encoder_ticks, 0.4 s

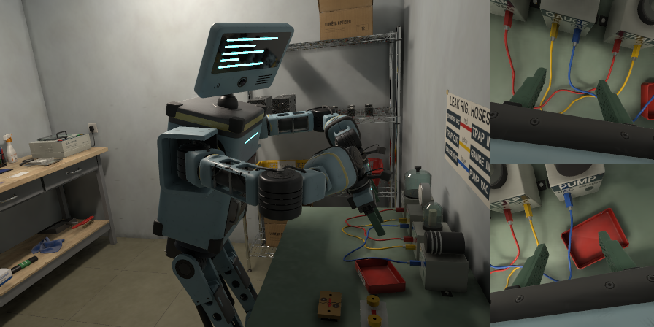R joints 100 38 -89 108 -118 82 72, 532 -157 1000, 42 -1 -91, 0 -100 1, 72. L joints 108 27 -97 103 -114 79 80, 531 87 1001, 41 0 -91, 0 -100 0, 72. Torso joints 480. Base. Camera 475 -1189 1473, -29 92 -26, 96 27 -9
3191,2484,1040,3282,700,2977,2866,72,3275,2352,942,3220,754,2942,2960,72,480,0,0,2048

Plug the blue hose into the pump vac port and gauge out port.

done
